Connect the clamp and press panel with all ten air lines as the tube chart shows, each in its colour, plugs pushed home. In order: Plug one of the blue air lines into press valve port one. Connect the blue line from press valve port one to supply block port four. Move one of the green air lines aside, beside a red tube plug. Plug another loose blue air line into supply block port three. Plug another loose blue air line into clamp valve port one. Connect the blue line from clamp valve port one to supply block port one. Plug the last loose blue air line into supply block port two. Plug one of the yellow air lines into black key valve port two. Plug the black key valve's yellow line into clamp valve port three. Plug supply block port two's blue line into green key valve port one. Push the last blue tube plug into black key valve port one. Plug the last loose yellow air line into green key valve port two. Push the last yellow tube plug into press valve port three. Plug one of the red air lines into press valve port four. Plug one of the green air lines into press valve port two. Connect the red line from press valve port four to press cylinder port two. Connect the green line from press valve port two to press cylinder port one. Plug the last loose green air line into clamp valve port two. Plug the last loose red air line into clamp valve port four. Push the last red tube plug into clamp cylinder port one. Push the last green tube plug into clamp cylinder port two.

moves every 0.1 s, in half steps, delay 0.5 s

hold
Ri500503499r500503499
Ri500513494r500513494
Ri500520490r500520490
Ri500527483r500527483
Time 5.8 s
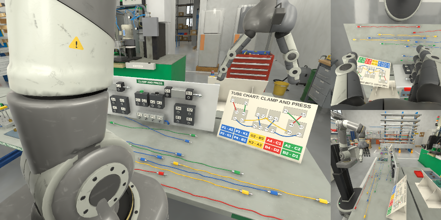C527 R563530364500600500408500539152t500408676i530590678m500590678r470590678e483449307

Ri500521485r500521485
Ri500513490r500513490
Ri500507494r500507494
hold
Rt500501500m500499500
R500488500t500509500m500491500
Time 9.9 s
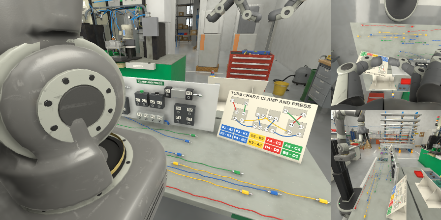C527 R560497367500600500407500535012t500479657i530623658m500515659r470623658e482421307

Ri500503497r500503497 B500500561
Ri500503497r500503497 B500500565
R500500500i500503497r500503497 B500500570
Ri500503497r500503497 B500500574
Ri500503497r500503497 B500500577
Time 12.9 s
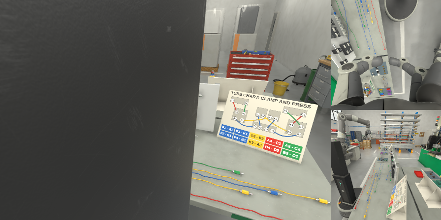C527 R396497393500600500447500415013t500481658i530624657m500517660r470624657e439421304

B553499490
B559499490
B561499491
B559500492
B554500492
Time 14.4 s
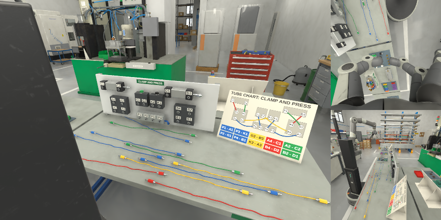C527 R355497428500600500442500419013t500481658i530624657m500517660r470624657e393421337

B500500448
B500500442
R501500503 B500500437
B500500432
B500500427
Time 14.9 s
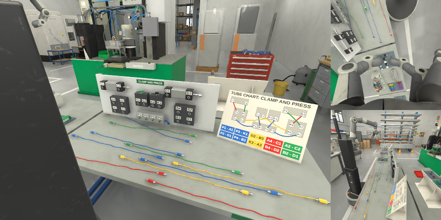C527 R368497433500600500434500425013t500481658i530624657m500517660r470624657e396421339

B500500424
B500500422
B500500420
R501500498 B500500419
B500500419
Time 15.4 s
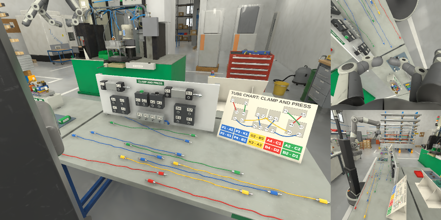C527 R399497441500600500418500443013t500481658i530624657m500517660r470624657e402421342

B500500420
B500500422
B500500426
B500500430
B500500434
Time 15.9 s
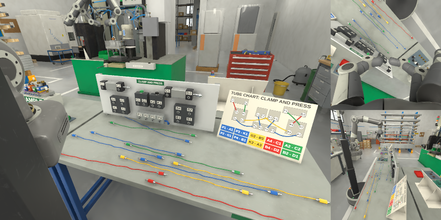C527 R439497440500600500404500471013t500481658i530624657m500517660r470624657e412421345

B500500439
B500500446
R499500502 B500500453
B500500460
B500500467
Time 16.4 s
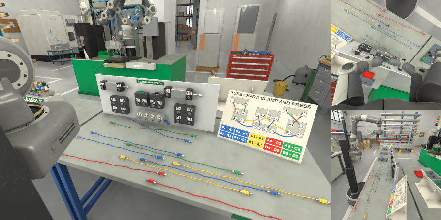C527 R474497428500600500400500499013t500481658i530624657m500517660r470624657e422421344

B500500475
R497500501 B500500484
B500500492
hold
hold
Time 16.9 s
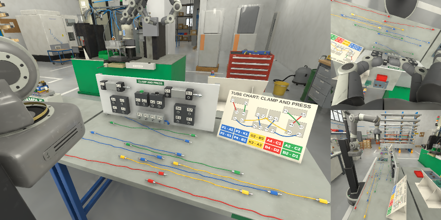C527 R495497415500600500402500518013t500481658i530624657m500517660r470624657e428421342

hold
hold
R501504498
R504508498497502498500
R508514495495504497500
R509518496493506496500
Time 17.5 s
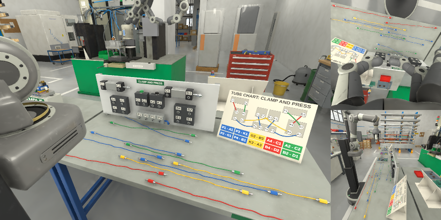C527 R499497411500600500402500522013t500481658i530624657m500517660r470624657e430421341

R510524495493506493500
R512528491491506492500
R515532491489508491500
R518536490488508488500
R522538488487508487500
R521540485486510484500
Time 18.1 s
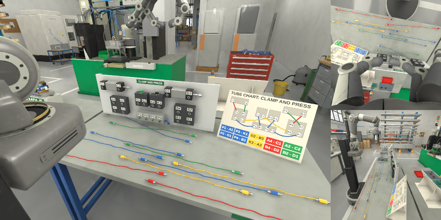C527 R501500410502600497403503524013t500481658i530624657m500517660r470624657e431422342

R522544488487510483500
R522544488487508483500
R523546489486506480500
R525546490486506477500
R522548490487506476500e498510534
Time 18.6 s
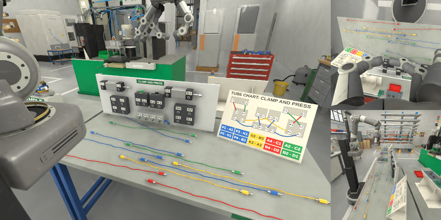C527 R505509407511598486406515531013t500481658i530624657m500517660r470624657e432423346

R524548491489504477500e496510533
R522546495490500475500e496510533
R523546497492498474500
R519548500495496474500
R517548503495494474500
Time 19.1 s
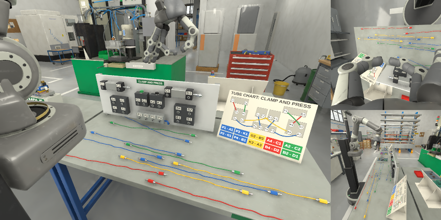C527 R512522403526592471413535535013t500481658i530624657m500517660r470624657e434424353

R514548508497492475500
R509550512500490477500
R505552515502488478500
R500554516504486482500
R495556520507482485500e481520538
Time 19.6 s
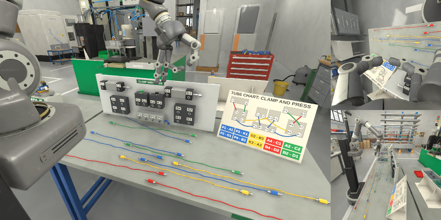C527 R519535402546581463425558532013t500481658i530624657m500517660r470624657e433428362

R489558522509480489500e477520538
R483562525510480492500e480520537
R480564525511482497500e481522535
R475566525514482504500e477522533
R471566524515482509500e477520530
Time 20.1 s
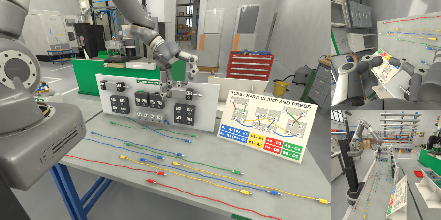C527 R522549405566568468436573525013t500481658i530624657m500517660r470624657e431433373

R466566521515484514500e476520528
R466560521515486518500e478518524
R467552520515488521500e479516520
R467546515514492523500e480514518
R467540512511494523500e483514516
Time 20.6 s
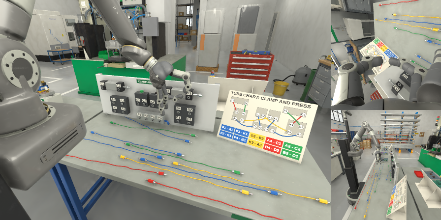C527 R518566413573567487436574522013t500481658i530624657m500517660r470624657e425439384

R468534511510496525500e484512514
R467528508509498524500e483512513
R466524505507498523500e484512511
R464522501506500525500e484512511
R464520497504502524500e484512511
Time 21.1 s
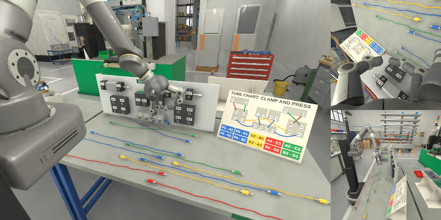C527 R508583419562578505423559523013t500481658i530624657m500517660r470624657e419445391

R465516492503502523500e484512511
R464512490500502523500e484512511
R465510488498502522500e485512509
R466508486497502520500e485512509
R467504485497504520500e485512509
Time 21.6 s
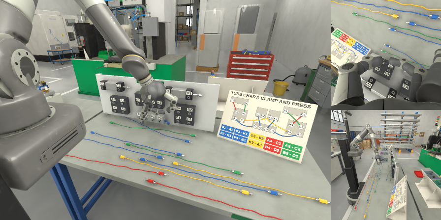C527 R498591421543590513411539525013t500481658i530624657m500517660r470624657e414448395

R467502485496504518500e486512508
R470502484496504518500e489510507
R473500483495504516500e489510507
R475498483494504513500e487510506
R477496484494504513500e488510504
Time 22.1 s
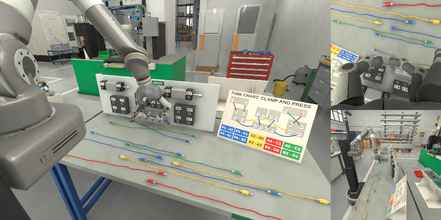C527 R489594419525596512406521527013t500481658i530624657m500517660r470624657e410451397

R478496486494504513500e491508504
R481496486495502511500e492506505
R485496486495502509500e492506505
R486496489496504507500e493506503
R488496493496502507500e495504504
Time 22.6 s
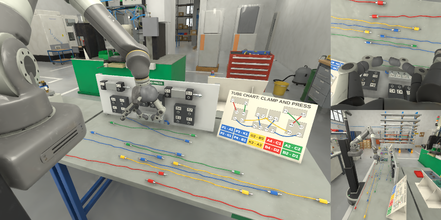C527 R479594413509599507405506531013t500481658i530624657m500517660r470624657e406454399

R491498492497502505500e496504502
R494498494e497502501
R498498496499500502500e499502502
hold
R500500500
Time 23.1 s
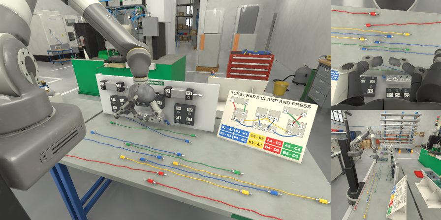C527 R474593410500600503406499533013t500481658i530624657m500517660r470624657e403456400

hold
hold
hold
hold
hold
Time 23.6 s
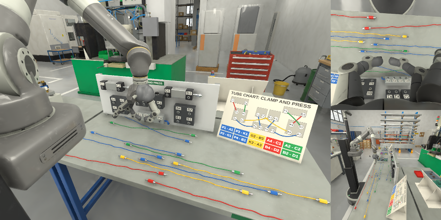C527 R472593408497600501406497534013t500481658i530624657m500517660r470624657e403456400

R510480506t500496500m500504500
R524468515500496500500
R547494527500484500500
R566532538500470500500
R576552544499458502500
R574558543500450500500
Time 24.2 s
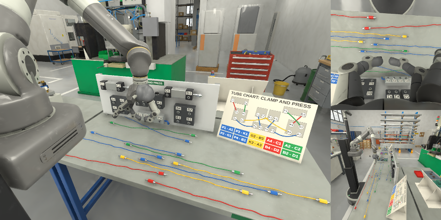C527 R473592408497600501406497534013t500481658i530624657m500517660r470624657e402456400

R571558541503444499500
R569558540503440499500
R571560541501438498500
R571562541501440498500
R570562543503444499500
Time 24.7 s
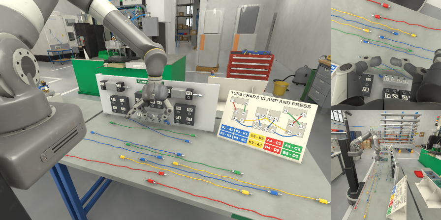C527 R488597418496600499400496509021t500477658i530624657m500521660r470624657e413463407

R568562542503448499500
R568560539501454498500
R566560538501464498500
R558556536503480499500
R548550529
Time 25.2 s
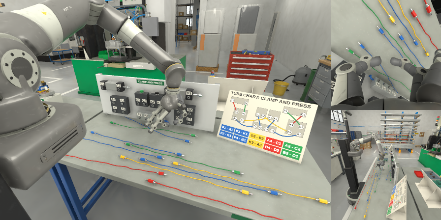C527 R508614429496600497411495454021t500477658i530624657m500521660r470624657e432481415

R532544520
R517538510
R507522504
R503508502
hold
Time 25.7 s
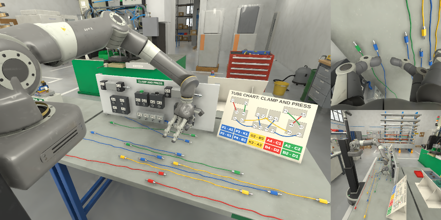C527 R524629438496600496431495428021t500477658i530624657m500521660r470624657e450502416

hold
hold
hold
hold
R502518513501498498500
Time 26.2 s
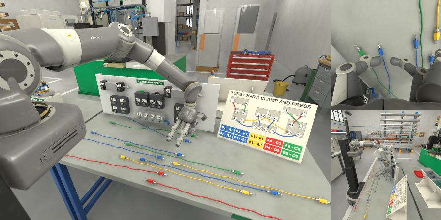C527 R529637441497600497431496428021t500477658i530624657m500521660r470624657e455511415

R501538524
R502552520500498500500
R503552511500498500500
R502542504
R499530502
R500516500501500498500
R500506500
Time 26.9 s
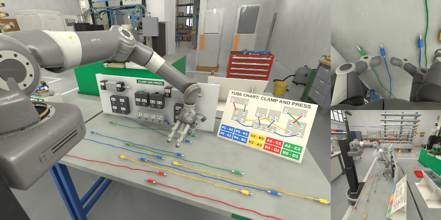C527 R529641444498600498431497427021t500477658i530624657m500521660r470624657e456515415

R500500500
hold
hold
hold
hold
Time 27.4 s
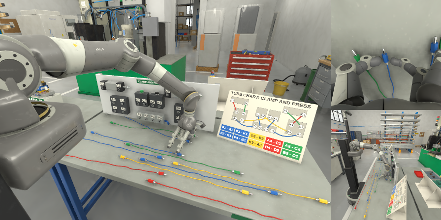C527 R529651445498600497432496427021t500477658i530624657m500521660r470624657e459524414

Rt500507500m500495500
hold
Rm500495500
Rt500504500m500495500
Rt500499500m500499500
Rt500500498i500498502m500495497r500498502
R500496500t500502498i500495504m500494497r500495504
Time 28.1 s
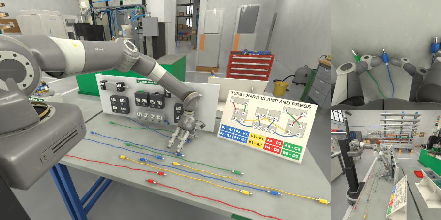C527 R530651445498600498432497427016t500480658i530624657m500519660r470624657e458524414

R499488497i500494505r500494505
R497472493i500494505r500494505
R494458487t500503499i500495504m500497499r500495504
R485442486t500501501i500506495m500500502r500506495
R472426488t500503502m500498503
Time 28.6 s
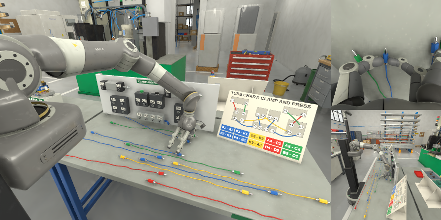C527 R530651445498600498432497427008t500483657i530624657m500514660r470624657e458523414

R454412495t500503502m500498502
R440410503t500504501
R459444505t500502499m500496498
Ri500494505r500494505
R501502498i500493506r500493506
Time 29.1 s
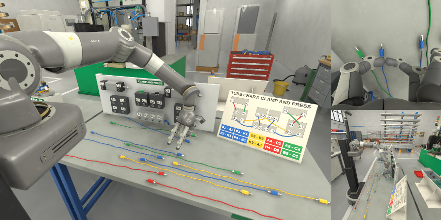C527 R527640442498600498432497427000t500486657i530620661m500509659r470620661e455514416

R501502498499502502500i500492506r500492506
Ri500492506r500492506
R499500502i500494505r500494505
Ri500496503r500496503
Ri500497502r500497502
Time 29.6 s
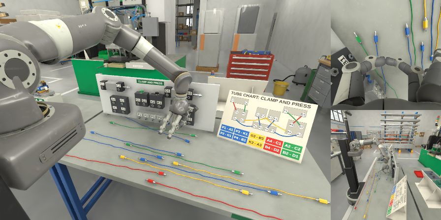C527 R518625443498600498432497427000t500488658i530621660m500508660r470621660e444498418

Ri500499501r500499500
R500500507502504501500
R501504529504514505500t500497499i500505496m500503499r500505496
R502508543506522509500t500491500i500509492m500510500r500511492
R502516546509528512500t500490501i500511491m500512500r500511492
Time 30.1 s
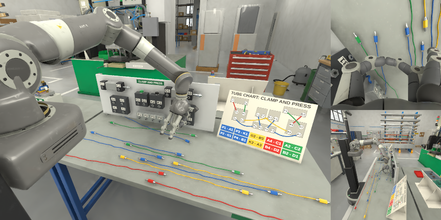C527 R518626443498600498431497427000t500488658i530612667m500508660r470612667e444499418

R502526539511532513500t500492501i500509493r500509493
R501538524512534512500i500505496m500505500
R502550520513532510500t500496500
R504566509510526511500t500496500
R502570501509518508500t500499500i500502498
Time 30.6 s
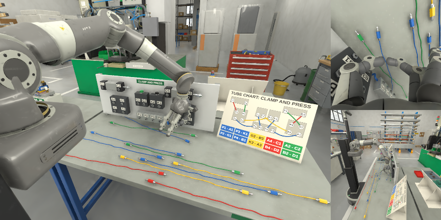C527 R518627450493600502423496436007t500483657i530618663m500513660r470619662e447501417

R499566497505510503500
R498556499
R497542501
R501526498
R501512498
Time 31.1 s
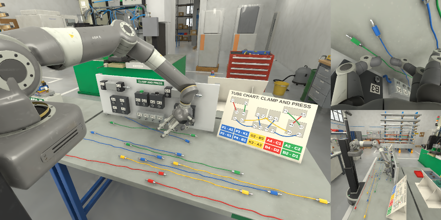C527 R518638455486598514409493459020t500477658i530622659m500520660r470625657e457509414

hold
hold
hold
hold
hold
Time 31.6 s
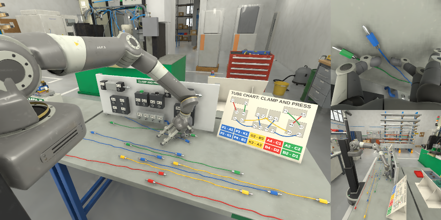C527 R518652455485598516408492462020t500477658i530622659m500520660r470625657e461519413

hold
Rt500505500m500495500
hold
Rt500505500m500495500
Rt500504500m500495500
Rm500495500
Rt500503500m500495500
Rt500504500i500502498m500495500
Rt500504500m500495500
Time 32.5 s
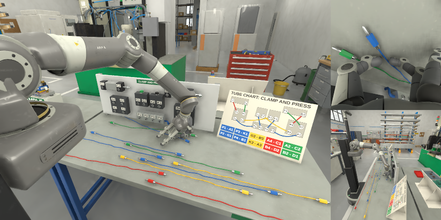C527 R518652455485598517408492462014t500480658i530622659m500517660r470625657e461519413

Rt500504500m500495500
Rt500504500i500503497m500495500
Rt500505500m500495500
Rt500505499
R500502500t500502498m500496497
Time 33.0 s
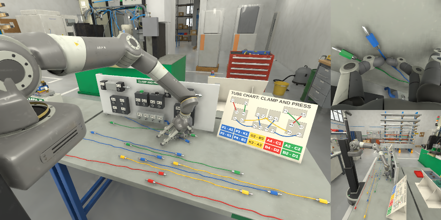C527 R518652455485598517408492462002t500485658i530622659m500510660r470625657e461519413

Rt500505496i500501499m500490494r500497502
Rt500508495i500497502m500485491r500493506
Rt500510494i500494505m500484490r500493506
R498498499i500493505r500492506
R499490497i500495503r500492506
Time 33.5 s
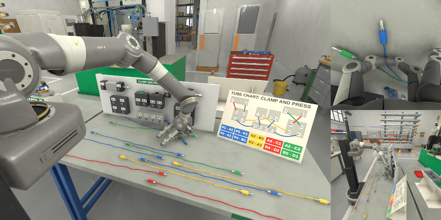C527 R518652455485598517408493462000t500488659i530621660m500507662r470625657e461519413

R496482491i500495503r500492506
R493474477t500509494i500493505r500492505
R489476472t500506496i500492505m500489493r500492505
R493488484t500505497i500494503m500491495r500492505
R498498496i500499500r500492504
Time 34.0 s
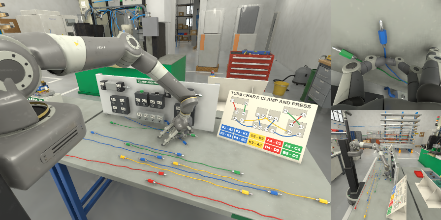C527 R518652455485598516408492462000t500488659i530613667m500507662r470615665e461519413

Ri500498501r500495503
Ri500495502r500497502
Rr500497501
Ri500496502r500499500
R500498500i500496502r500499500
